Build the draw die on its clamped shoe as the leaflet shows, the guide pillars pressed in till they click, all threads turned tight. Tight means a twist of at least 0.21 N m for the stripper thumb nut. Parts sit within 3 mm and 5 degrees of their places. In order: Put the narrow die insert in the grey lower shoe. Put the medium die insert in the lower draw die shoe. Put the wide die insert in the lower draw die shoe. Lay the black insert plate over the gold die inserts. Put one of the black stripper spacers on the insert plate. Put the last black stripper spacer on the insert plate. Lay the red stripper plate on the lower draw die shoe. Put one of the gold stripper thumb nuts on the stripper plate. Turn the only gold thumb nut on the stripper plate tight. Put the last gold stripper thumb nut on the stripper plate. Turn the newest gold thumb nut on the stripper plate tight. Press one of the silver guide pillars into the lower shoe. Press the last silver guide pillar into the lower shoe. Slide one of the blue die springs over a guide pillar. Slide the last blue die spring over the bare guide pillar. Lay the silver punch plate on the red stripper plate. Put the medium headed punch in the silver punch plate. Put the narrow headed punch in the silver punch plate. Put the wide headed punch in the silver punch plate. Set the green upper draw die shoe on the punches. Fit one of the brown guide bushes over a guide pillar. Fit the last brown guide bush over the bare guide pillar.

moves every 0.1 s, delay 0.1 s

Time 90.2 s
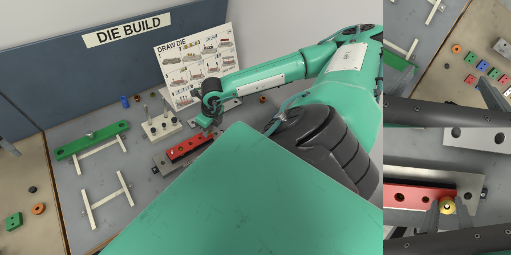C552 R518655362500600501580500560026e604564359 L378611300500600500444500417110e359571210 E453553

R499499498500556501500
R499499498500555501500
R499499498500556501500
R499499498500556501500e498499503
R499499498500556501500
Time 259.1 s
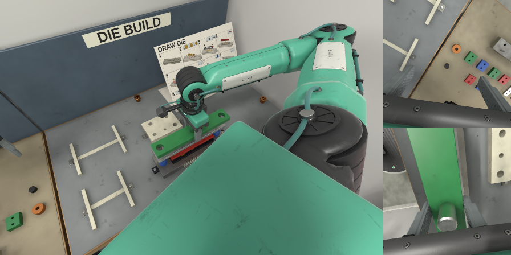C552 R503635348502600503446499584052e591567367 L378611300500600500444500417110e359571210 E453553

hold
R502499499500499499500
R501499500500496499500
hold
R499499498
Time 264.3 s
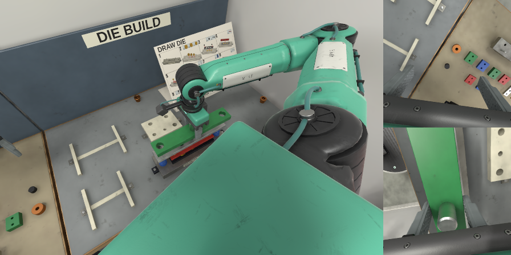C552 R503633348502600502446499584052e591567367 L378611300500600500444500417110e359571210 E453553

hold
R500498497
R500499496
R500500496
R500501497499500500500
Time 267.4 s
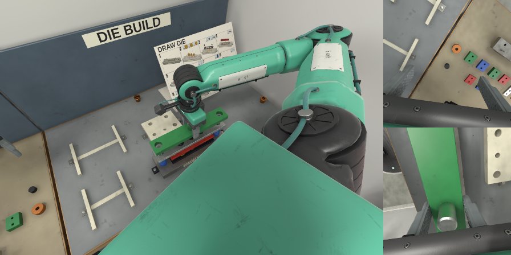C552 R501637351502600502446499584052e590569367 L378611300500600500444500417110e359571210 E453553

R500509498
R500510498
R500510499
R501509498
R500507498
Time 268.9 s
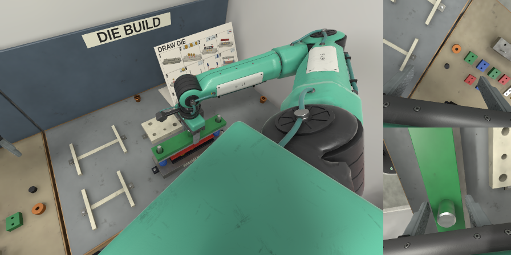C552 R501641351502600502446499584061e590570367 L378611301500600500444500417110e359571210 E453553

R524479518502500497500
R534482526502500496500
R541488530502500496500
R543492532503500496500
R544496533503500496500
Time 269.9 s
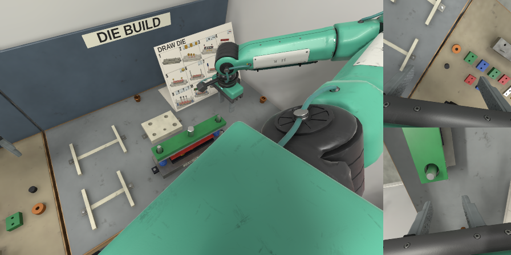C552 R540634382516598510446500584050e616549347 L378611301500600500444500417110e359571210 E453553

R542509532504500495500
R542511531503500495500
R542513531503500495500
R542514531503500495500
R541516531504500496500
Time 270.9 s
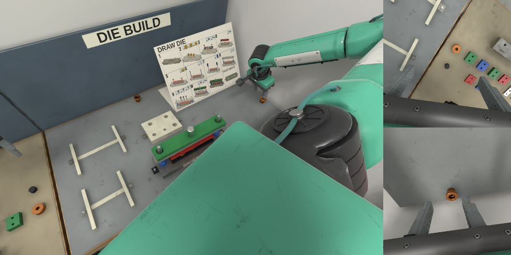C552 R584652417531593520446500584050e616549347 L378612301500600500444500417110e359571210 E453553

R521518515502500498500
R512513508
R504506502501500499500
R501500499
hold
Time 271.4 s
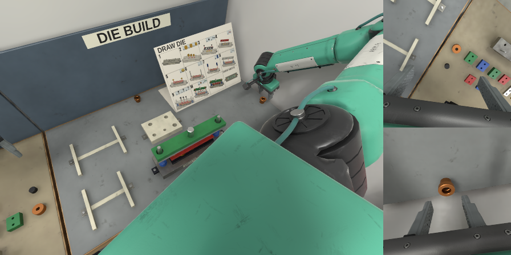C552 R592659423534591522446500584050e614552349 L378612300500600500444500417110e359572209 E453553

hold
R500503499
R501508499
R501512499
R500513499
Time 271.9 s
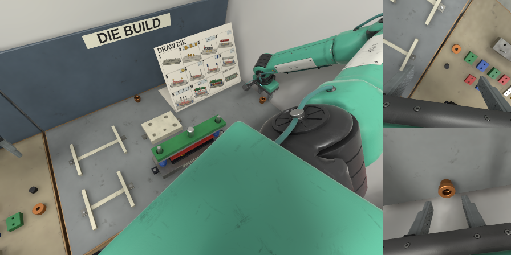C552 R592662423534591522446500584050e613553351 L378612300500600500444500417110e359572210 E453553

R500510499
R500507498
R500503498
hold
hold
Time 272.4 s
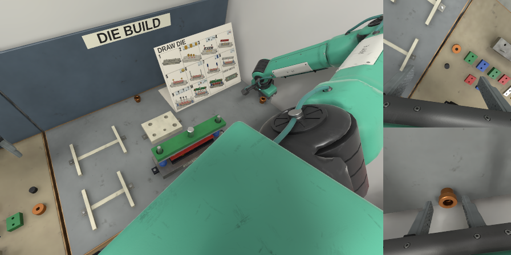C552 R592666423534591522446500584050e611554352 L378612300500600500444500417110e359572210 E453553

R500498499499500500460
R500498499499500500460
R500499499500500500464
R500499499
R500496499
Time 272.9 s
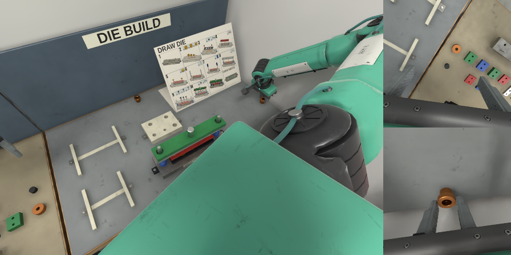C552 R592666423534591522446500584031e611555352 L378612300500600500444500417110e359572210 E453553

R499490498
R494484493
R485481486
R476478478
R468475472
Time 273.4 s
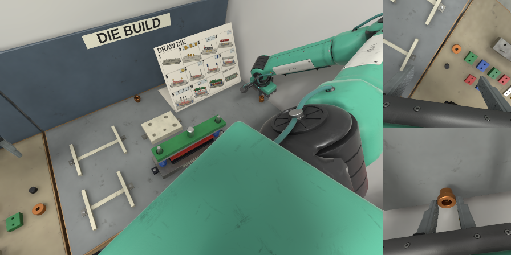C552 R586659418534591522446500584031e614551349 L378612300500600500444500417110e359572209 E453553

R464474468
R463474467
R462475467
R462476467
R462476466e499506502
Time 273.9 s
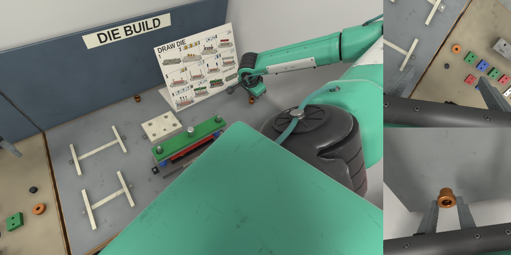C552 R567646401534591522446500584031e616548347 L378612301500600500444500417110e359572210 E453553

R462477466
R462477466
R461477466
R461478466
R461479466
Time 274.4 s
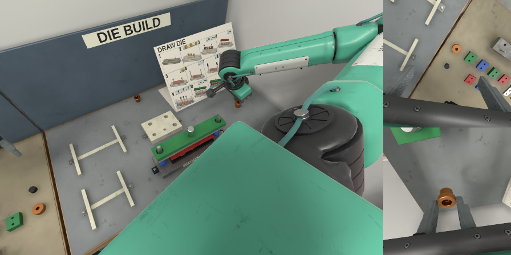C552 R546634384534591522446500584031e612553351 L378611301500600500444500417110e359571210 E453553

R462481467
R464483468
R471489473
R480496481
R489499489
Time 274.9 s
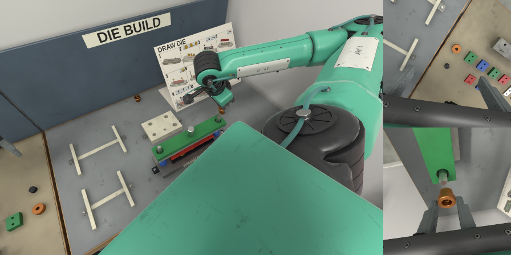C552 R529627369534591522447500584031e602561360 L378611301500600500444500417110e359571210 E453553

hold
R500499498500499501500
hold
R500499499
R499500499
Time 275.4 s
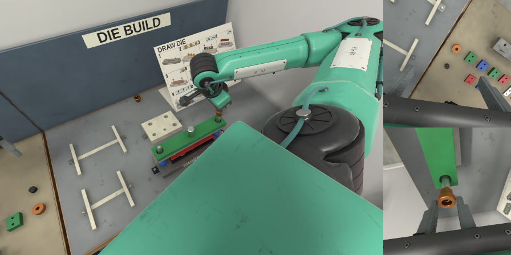C552 R528627368533592522446500584031e601561361 L378611301500600500444500417110e359571210 E453553

R500501500499500499500
R500503500
R500504499
R500504498
R501504498
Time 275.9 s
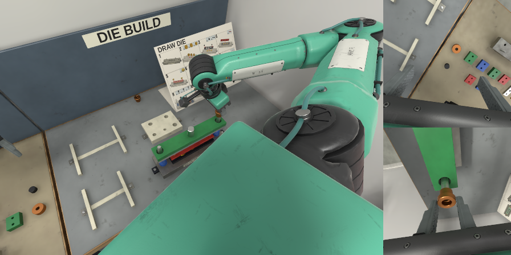C552 R528630369534592521446501584031e600562361 L378611301500600500444500417110e359571210 E453553

R500504498
R500505499
R500505499
R500504499
R500504498
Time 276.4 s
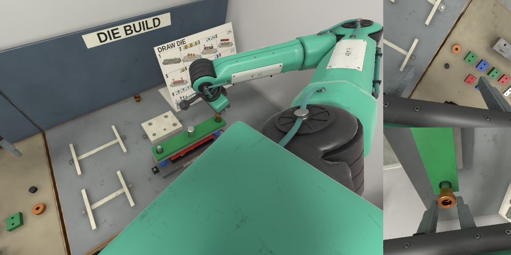C552 R528633369534592521446501584031e600563362 L378611301500600500444500417110e359571210 E453553

R500505498
R500505499
R500504499
R500504498
R500504498
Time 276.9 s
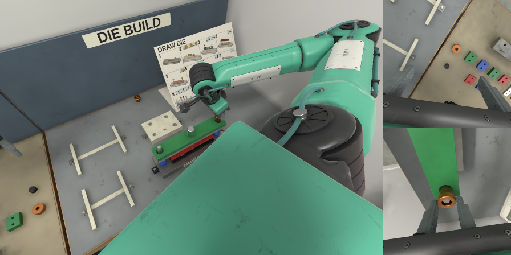C552 R528636369534592521446501584031e600564362 L378611301500600500444500417110e359571210 E453553

R500504499
R500505499
R500505499
R500505499
R500504498
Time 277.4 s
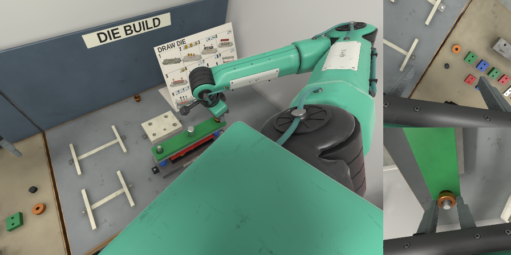C552 R528639369534592521446501584031e599565362 L378611301500600500444500417110e359571210 E453553

R500504498
R500503499
hold
hold
hold
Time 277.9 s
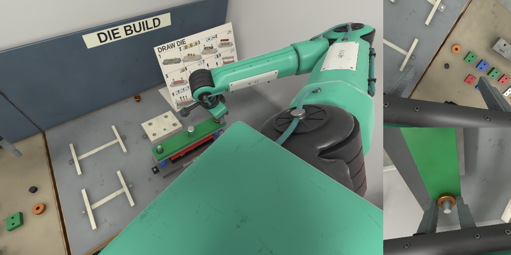C552 R528640369534592521446501584031e599565363 L378611301500600500444500417110e359571210 E453553

R500500499500500500510
R500497499
R500490499
R499482499
R492481501500498501500
R482484504500495501509
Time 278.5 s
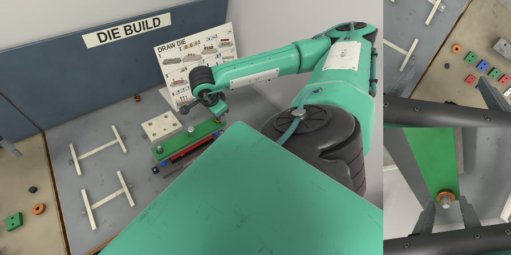C552 R528636369534592521446501584041e599564362 L378611301500600500444500417110e359571210 E453553

R468491510500492501500e473510516
R457498515500490501500e463516520
R450503519499487501500
R448507520499485501500
R448508523499485502500
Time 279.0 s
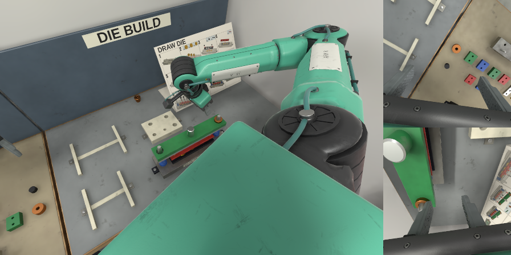C552 R507634377528593525431501573050e581572371 L378612301500600500444500417110e359571210 E453553

R449509523499484502500
R450510525499484502500
R450512526499483502500
R450513528499483502500
R452513528499483502500
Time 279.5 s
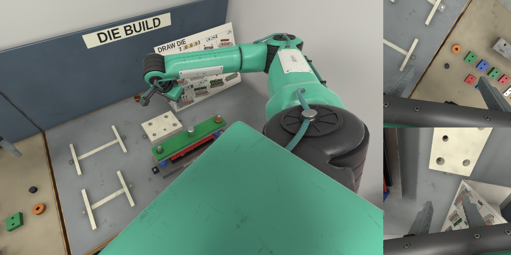C552 R480640390518594529413501549050e561580376 L378611300500600500444500417110e359571210 E453553

R453513530499483502500e462505505
R454513531499483502500
R455513531499483501500
R456515532499484501500
R457516533499485501500
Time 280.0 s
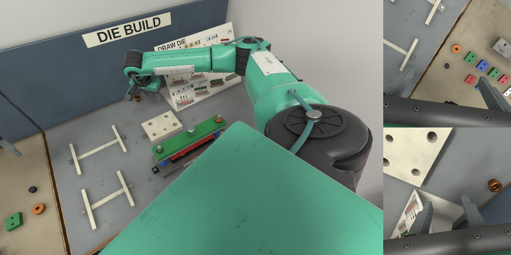C552 R455647407507595530402501521050e540583377 L378611300500600500444500417110e359571210 E453553

R459516534499486502500
R463515532499487502500
R471515528499489501500
R480513519500493501500
R489510511500496501500
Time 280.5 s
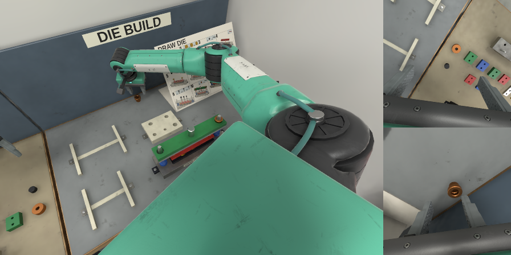C552 R436656423500596527400500498050e521586374 L378611300500600500444500417110e360571209 E453553

R497505505
R501501502501499500500
hold
hold
hold
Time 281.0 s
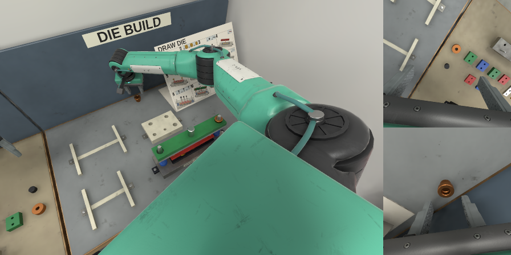C552 R434659426499596528400500495050e519586373 L378611300500600500444500417110e359571209 E453553

hold
hold
R501498499
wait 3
R501504499
R501509498
R501513498
R501513499
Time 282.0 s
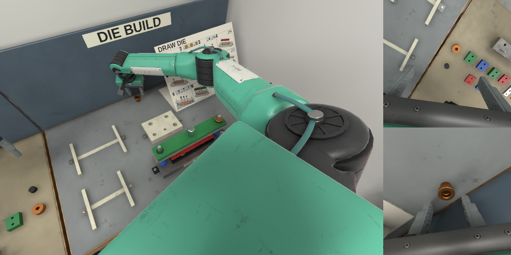C552 R434662426499596528400500495050e518588373 L378611300500600500444500417110e359571210 E453553

R501511499
R501507499
R501503499
hold
hold
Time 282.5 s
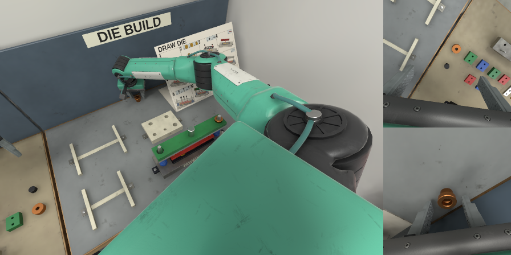C552 R434666426499596528400500496050e517589372 L378611300500600500444500417110e359571210 E453553

R500499498500500500460
R500499498500500500460
R501499499500500500460
hold
R501496498
R502490497
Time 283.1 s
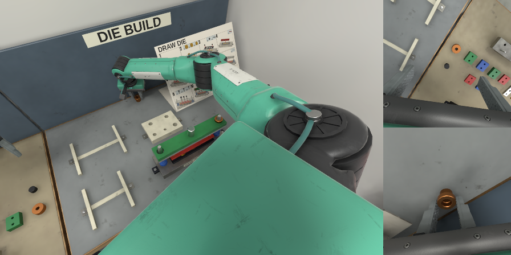C552 R434666426499596528400500496031e517589372 L378611300500600500444500417110e359571210 E453553

R504484491
R509481481
R515479469
R519477460
R521476454
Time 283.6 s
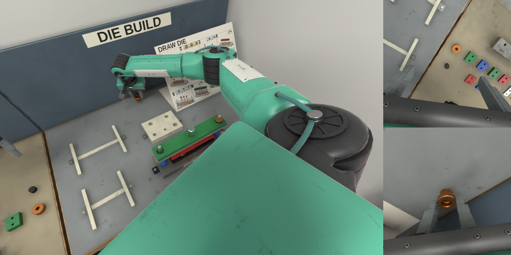C552 R439658416498596528400500495031e530586375 L379611300500600500444500417110e360571209 E453553

R522477451
R522477451
R522478451
R522478451
R522478451
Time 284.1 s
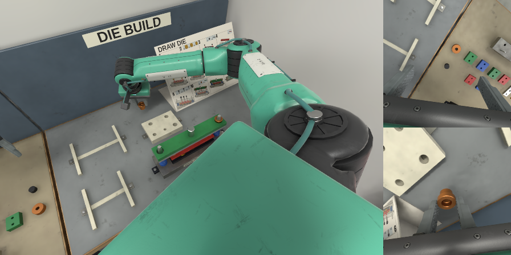C552 R450646391498596528400499495031e544582377 L378611300500600500444500417110e359571210 E453553

R522478450
R522479450
R522479451
R521480451
R522480450
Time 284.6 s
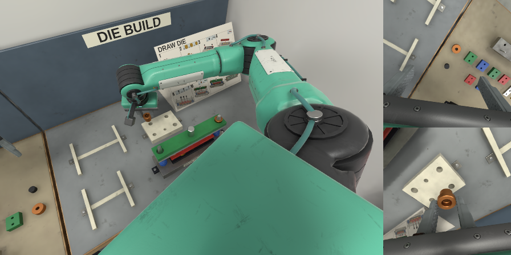C552 R461635365498596528400499495031e551580378 L378611300500600500444500417110e359571210 E453553

R522481450
R522482451
R520485453
R517490461
R512496473
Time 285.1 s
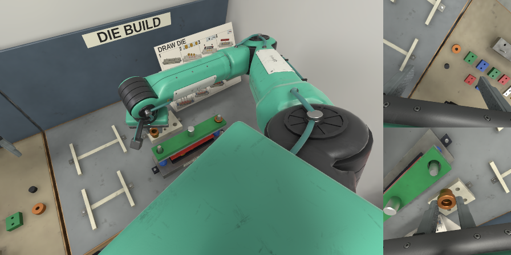C552 R472627341498596528400499495031e549580378 L378611300500600500444500417110e359571210 E453553

R507500484e494498501
hold
hold
hold
hold
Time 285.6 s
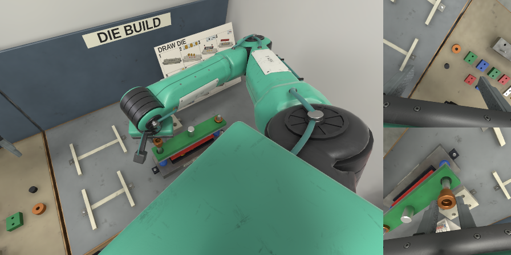C552 R475627335498596527400500496031e547580378 L378611300500600500444500417110e359571210 E453553

R500500498
R500502497
R500504497
R500504498
R500504499
R500504499
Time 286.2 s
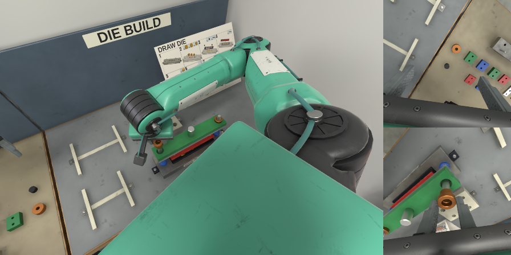C552 R474629335499596527400500496031e547581378 L378611300500600500444500417110e359571210 E453553

R501504499
R501504499
R500504499
R500504498
R501505498
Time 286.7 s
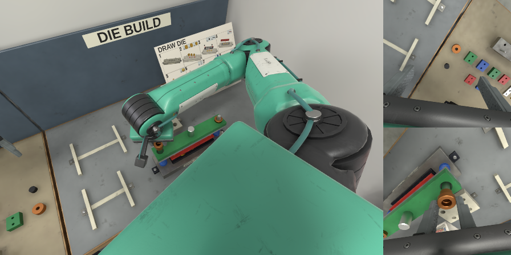C552 R474632335499596528400500496031e547583377 L378611300500600500444500417110e359571210 E453553

R501505498
R500504498499500500500
R500504498
R501505498
R501504498
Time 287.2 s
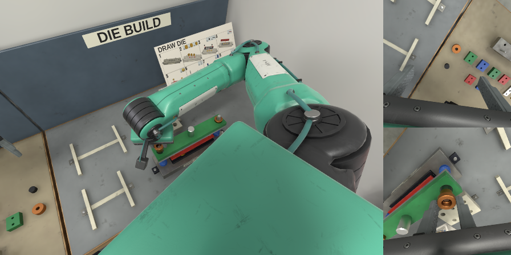C552 R474635335499596527400500496031e548584377 L378611300500600500444500417110e359571210 E453553

R500504498
R500504498
R501504498
R501505498
R500505498
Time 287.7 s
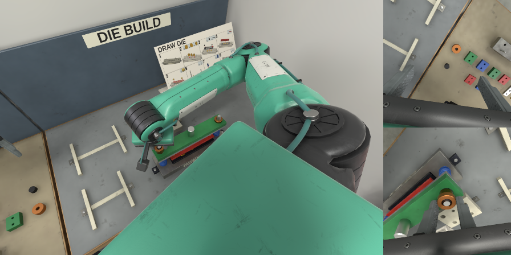C552 R474637335499596527400500496031e548585376 L378611300500600500444500417110e359571210 E453553

R500505498
R500504498
R500504498
R501503498
hold
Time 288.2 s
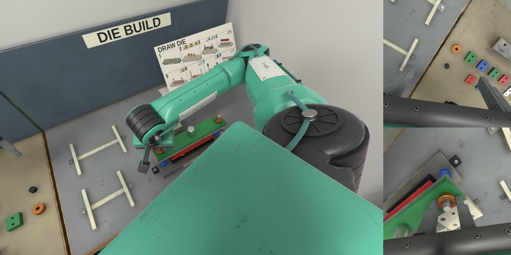C552 R474640335499596527400500496031e548586376 L378611300500600500444500417110e359571210 E453553

hold
hold
R500499498500500500510
hold
hold
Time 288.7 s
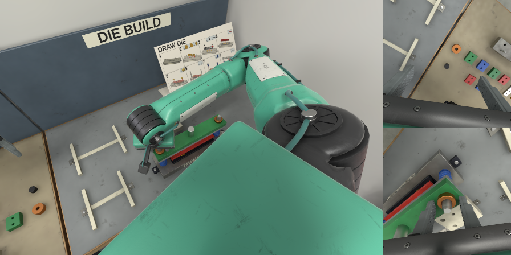C552 R474641335498596527400500495041e548586376 L378611300500600500444500417110e359571210 E453553

hold
R501495499
R501488499
R503480500499500500500
R508474503498500500500
R515469507496500500540
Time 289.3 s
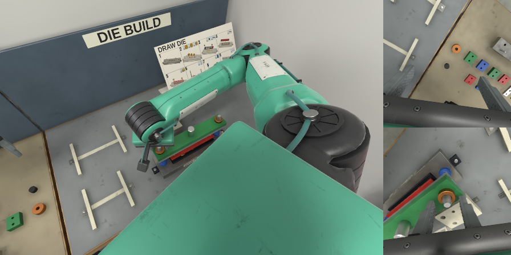C552 R475635335498597526400500495041e550583377 L378611300500600500444500417110e359571210 E453553

R522463512494500500540
R527458515492500500540
R530457516491501499538
R531458516491501499500
R531458516492500499500
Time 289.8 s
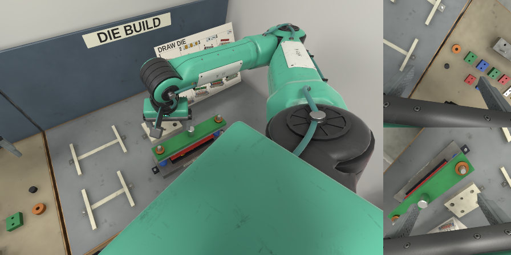C552 R488614342499599513400499496110e574568375 L378611300500600500444500417110e359571210 E453553

R530460516492500499500
R528464515493500499500
R524473513494500499500
R517486509
R510495505498500500500
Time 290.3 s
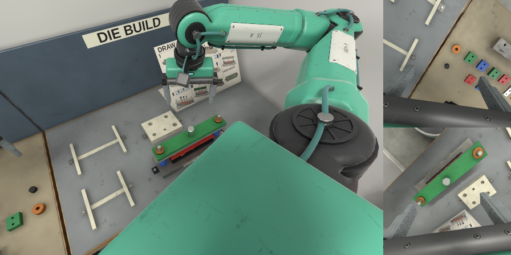C552 R502596351500600500400500496110e592559367 L378611301500600500444500417110e359571210 E453553

hold
R501499499
hold
hold
hold
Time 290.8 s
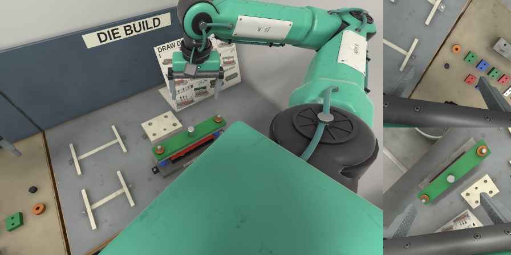C552 R504596352499600499400499496110e594559366 L378611301500600500444500417110e359571210 E453553

hold
R500499498
hold
hold
R500499498
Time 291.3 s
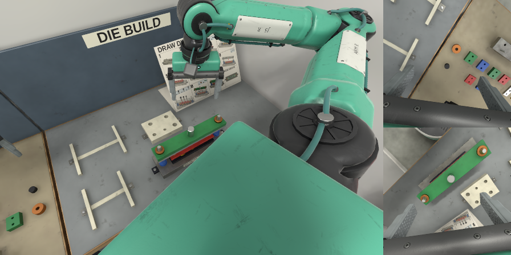C552 R504596352500600499400499496110e594559366 L378611301500600500444500417110e359571210 E453553

done
